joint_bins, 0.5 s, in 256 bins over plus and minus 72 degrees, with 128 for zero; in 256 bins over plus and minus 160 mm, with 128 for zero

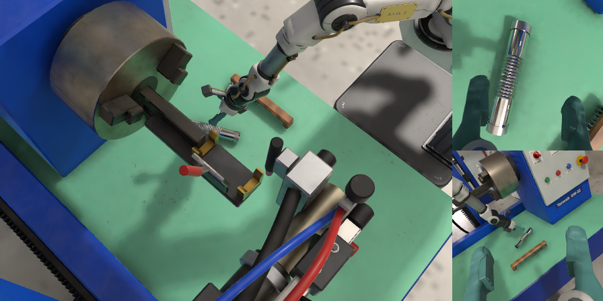R joints 100 95 62 145 -4 18 76, 345 -62 417, 41 91 -7, 89 -41 -18, 72. L joints 52 79 1 78 -68 -12 -136, 409 551 116, 44 22 -87, 45 -89 0, 72. Torso joints 436. Camera -41 1028 1304, 27 -31 -91, -73 -68 1

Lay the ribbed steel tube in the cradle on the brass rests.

128 128 128 128 128 128 128 255 122 164 115 78 78 121 191 205 129
